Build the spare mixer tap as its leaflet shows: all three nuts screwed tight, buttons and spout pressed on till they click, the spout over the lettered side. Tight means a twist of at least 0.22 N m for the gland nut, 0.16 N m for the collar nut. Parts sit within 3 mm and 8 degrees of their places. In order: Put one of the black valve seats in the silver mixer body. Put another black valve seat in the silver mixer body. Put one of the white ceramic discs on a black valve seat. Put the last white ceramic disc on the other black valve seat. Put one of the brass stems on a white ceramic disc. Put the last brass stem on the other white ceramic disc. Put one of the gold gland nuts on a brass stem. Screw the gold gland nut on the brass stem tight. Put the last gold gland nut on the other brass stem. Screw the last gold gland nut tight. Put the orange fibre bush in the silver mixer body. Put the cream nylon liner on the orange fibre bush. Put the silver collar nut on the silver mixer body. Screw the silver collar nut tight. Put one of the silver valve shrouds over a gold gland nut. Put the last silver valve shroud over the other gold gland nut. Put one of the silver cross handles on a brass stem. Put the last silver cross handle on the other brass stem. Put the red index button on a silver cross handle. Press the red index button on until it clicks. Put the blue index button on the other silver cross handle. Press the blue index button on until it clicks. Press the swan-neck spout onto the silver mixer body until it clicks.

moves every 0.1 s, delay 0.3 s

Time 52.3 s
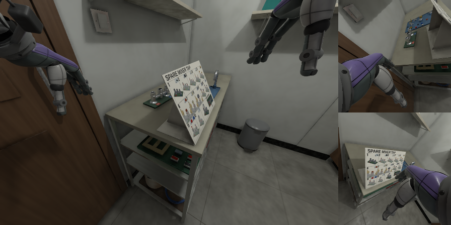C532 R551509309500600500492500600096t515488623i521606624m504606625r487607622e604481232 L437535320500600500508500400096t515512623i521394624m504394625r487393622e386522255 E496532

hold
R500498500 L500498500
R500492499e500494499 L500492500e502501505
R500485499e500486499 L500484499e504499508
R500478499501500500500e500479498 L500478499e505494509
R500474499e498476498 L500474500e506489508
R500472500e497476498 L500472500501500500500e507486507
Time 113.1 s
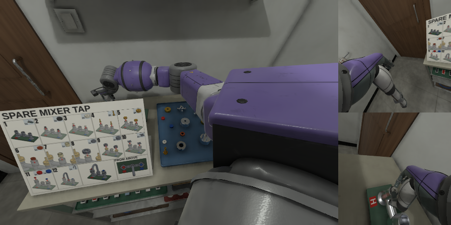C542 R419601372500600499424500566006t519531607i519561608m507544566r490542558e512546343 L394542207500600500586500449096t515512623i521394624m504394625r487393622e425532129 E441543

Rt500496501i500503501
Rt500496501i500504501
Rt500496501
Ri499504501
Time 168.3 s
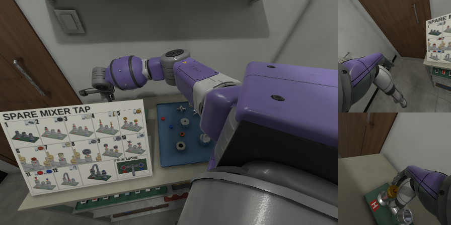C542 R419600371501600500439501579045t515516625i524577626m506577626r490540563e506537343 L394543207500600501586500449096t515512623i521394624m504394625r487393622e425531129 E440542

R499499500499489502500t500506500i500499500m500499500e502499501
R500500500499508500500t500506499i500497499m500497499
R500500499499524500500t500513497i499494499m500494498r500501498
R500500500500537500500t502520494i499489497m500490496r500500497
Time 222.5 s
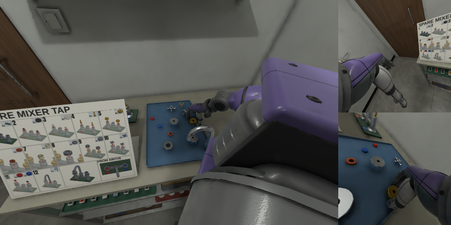C542 R534617360500600500437500578048t515515624i524579625m506579625r490540566e602542295 L394542207500600500586500449096t515512623i521394624m504394625r487393622e425531129 E440543

Ri500495500m500495500
Rt500504500i500495500m500495500
Rt500504500i500495500m500495500
Rt500504500i500495500m500495500
Rt500502500i500499500m500499500
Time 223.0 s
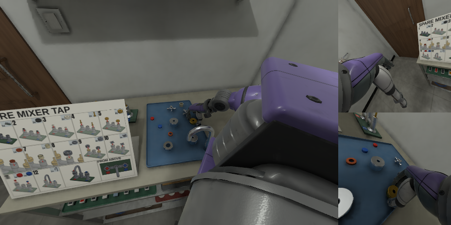C542 R534617360500600500437500578039t515519624i524574625m506574625r490540566e602542295 L394542207500600500586500449096t515512623i521394624m504394625r487393622e425531129 E440543

Rt500507499i500498500m500498499r500500499
Rt501511498i499496499m500496498r500500497
Rt501512497
Rt501513497i499493498m500494498r500500497
Rt501512498r500500497
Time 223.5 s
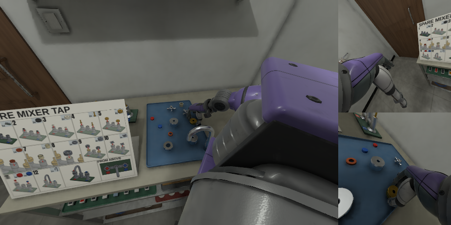C542 R534617360500600500437500578034t515521625i524570626m506570625r490540565e602542295 L394542207500600500586500449096t515512623i521394624m504394625r487393622e425531129 E440543

hold
Rr500500497
hold
R500498500r500501497
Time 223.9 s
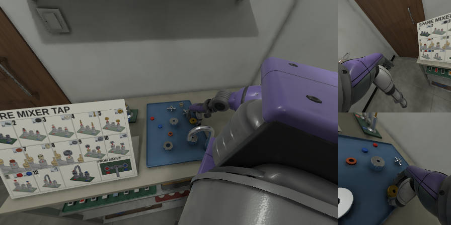C542 R534617360500600500437500578033t515522624i524570625m506570625r490540561e602542294 L394542207500600500586500449096t515512623i521394624m504394625r487393622e425531129 E440543

R500494500
R495485501500498500500e500496501
R486476502500494500500r500501499
R477473503500492500500
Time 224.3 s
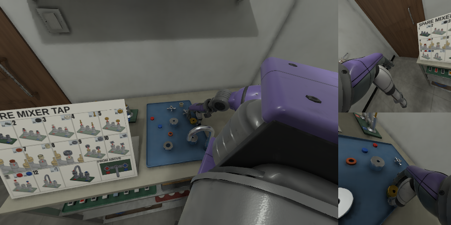C542 R534617360500600501437500578033t515522624i524570625m506570625r490541558e602542295 L394542207500600500586500449096t515512623i521394624m504394625r487393622e425531129 E440543

R472477504500491500500
R470482504500488500500r500501499
R472485504500484500500e489495523
R473487503500482500500e488498522
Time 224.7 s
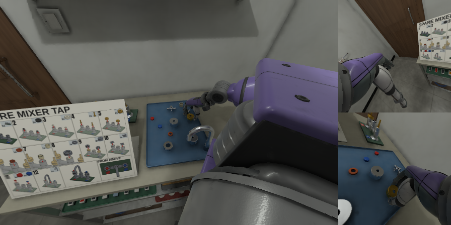C542 R528608360500600501431500572033t515522624i524570625m506570625r490542556e601539297 L394542207500600500586500449096t515512623i521394624m504394625r487393622e425531129 E440543

R472487504500481501500
R468487504500480500500
R466486505500479500500
R464486505500480500500
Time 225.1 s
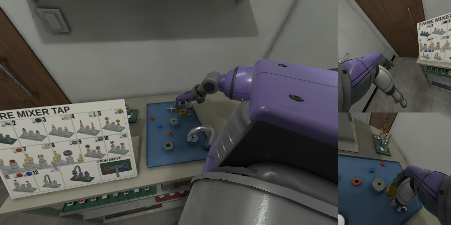C542 R516602362500600501417500555033t515522624i524570625m506570625r490543556e597536307 L394542207500600500586500449096t515512623i521394624m504394625r487393622e425531129 E440543

R462485505500481501500
R459484506500481500500
R457484506500480500500
R456484506500480500500
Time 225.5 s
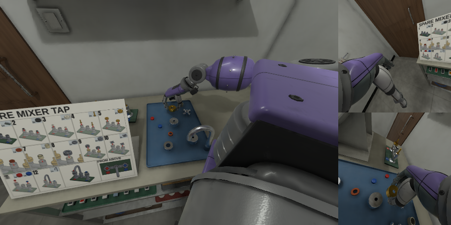C542 R500595364500600500403499525033t515522624i524570625m506570625r490543556e586535321 L394542207500600500586500449096t515512623i521394624m504394625r487393622e425531129 E440543

R456484506500480500500
R457485506500480500500
R459486505501481500500
R460486505501480500500e455491521
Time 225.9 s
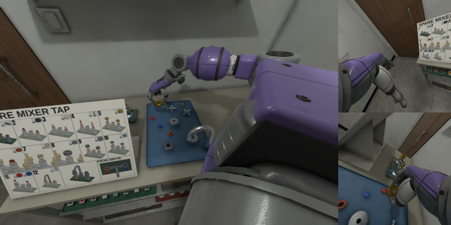C542 R482588366500600500400500497033t515522624i524570625m506570625r490543556e570534334 L394542207500600500586500449096t515512623i521394624m504394625r487393622e425531129 E441543

R464488505500481500500
R467488505500481500500
R469492504500480500500
R470492504501480500500
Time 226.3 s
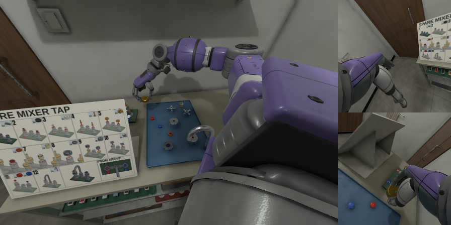C542 R467584368500600500404500472033t515522624i524570625m506570625r490543556e556532341 L394542207500600500586500449096t515512623i521394624m504394625r487393622e425532129 E440543

R473493503501480500500
R471494504500483500500
R465496505500487500500
R468501504501491500500
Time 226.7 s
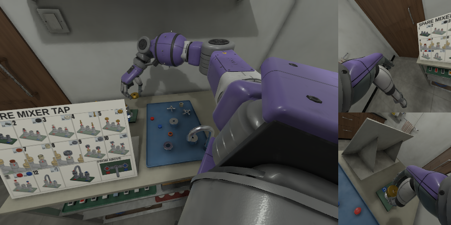C542 R455580370500600500416500446033t515522624i524570625m506570625r490543556e537530346 L394542207500600500586500449096t515512623i521394624m504394625r487393622e425531129 E440543

R479509502501494500500
R491511502501497500500
R498507501500498500500e490500499
hold
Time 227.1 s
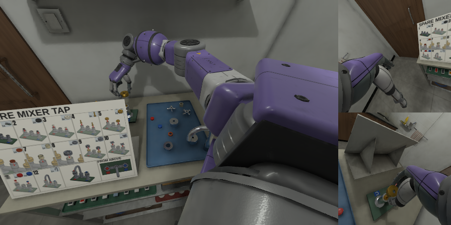C542 R442580371499600500427500432033t515522624i524570625m506570625r490543556e516530345 L394542207500600500586500449096t515512623i521394624m504394625r487393622e425531129 E440543

hold
R500500500
hold
hold
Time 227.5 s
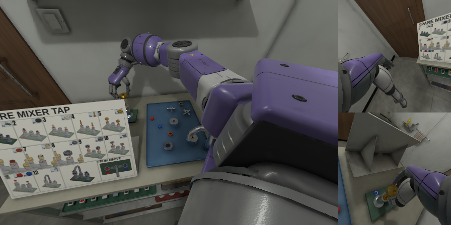C542 R441582372499600500429500430033t515522624i524570625m506570625r490543556e510531344 L394542207500600500586500449096t515512623i521394624m504394625r487393622e425532129 E440543

R499502500
R499503500
R498504499
R498504499
R498504499
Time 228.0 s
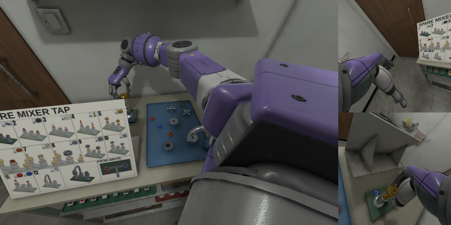C542 R440583372499600500428500430033t515522624i524570625m506570625r490543556e510531344 L394542207500600500586500449096t515512623i521394624m504394625r487393622e425532129 E440543

R498503500
R498503500
R498504500
R499505500
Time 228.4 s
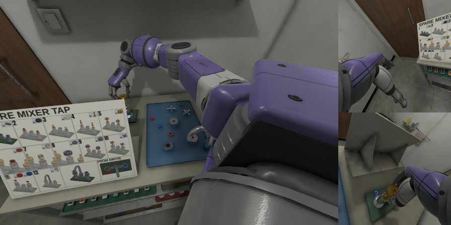C542 R440585372499600500428500430033t515522624i524570625m506570625r490543556e509532344 L394542207500600500586500449096t515512623i521394624m504394625r487393622e425532129 E440543

R500507500
R501509500
R501511500
R500514500
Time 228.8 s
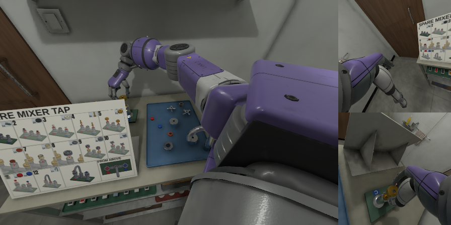C542 R439586372499600500428500430033t515522624i524570625m506570625r490543556e509533344 L394542207500600500586500449096t515512623i521394624m504394625r487393622e425532129 E440543

R499517500
R500519500
R500517500
R500512500
